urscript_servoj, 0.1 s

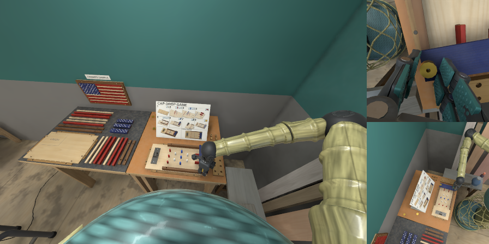R joints 89 36 59 132 -113 -67 35, 462 -63 929, 0 1 -100, 92 -40 0, 33. Torso joints 835. Base. Camera 130 12 1684, 69 11 -72, 16 -99 0
servoj([1.5581, 0.6234, 1.0266, 2.3013, -1.9740, -1.1732, 0.6054])
rq_move(179)
set_torso([0.835])
set_base([0.000, 0.000, 0.0000])

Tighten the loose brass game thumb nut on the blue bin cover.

servoj([1.6205, 0.5943, 0.9647, 2.3033, -1.9547, -1.1155, 0.1653])
set_torso([0.833])
